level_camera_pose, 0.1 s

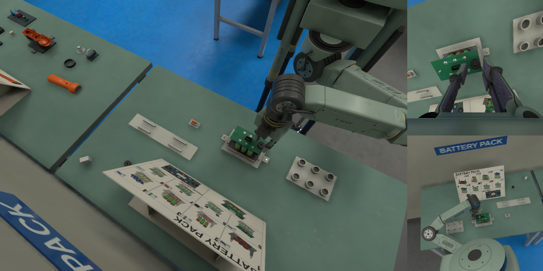R 175 636 291, 0 100 0, 68 0 -73, 32. Base. Camera 757, -2 90 44, 100 3 0
R544659323500600500568500427032 B500500500

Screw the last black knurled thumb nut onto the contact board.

R544657323500600500568500427032
